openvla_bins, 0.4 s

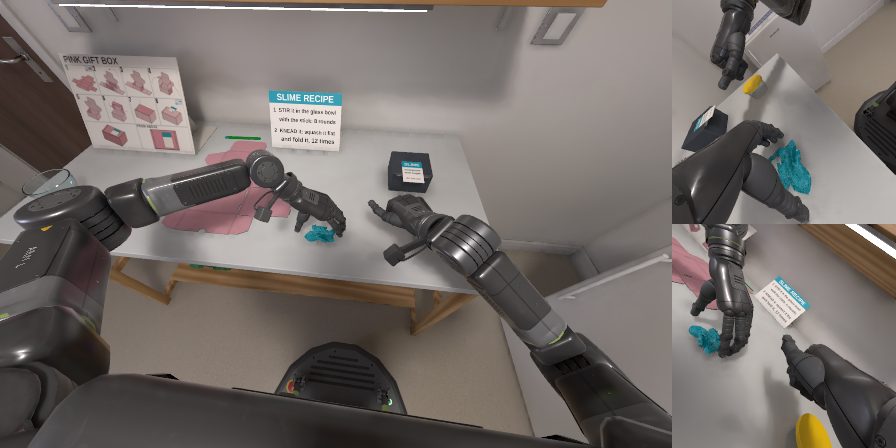R 132 3 549, -8 32 94, -30 -91 29, 0, tips 54 100 78, 23 46 56, 5 45 53, -12 42 47, -29 44 50. L -46 18 611, 0 59 81, -100 -7 5, 96, tips 15 12 123, 21 -105 124, 4 -106 126, -13 -107 122, -28 -105 102. Base. Head 7 50. Camera 1332, -1 -58 -81

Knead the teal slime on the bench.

128 128 128 128 128 128 0 128 128 128 128 128 128 128 128 128 128 128 128 128 128 128 128 132 134 130 129 125 225 128 119 129 128 135 129 128 138 128 128 137 128 128 135 131 128 128 128 128 128
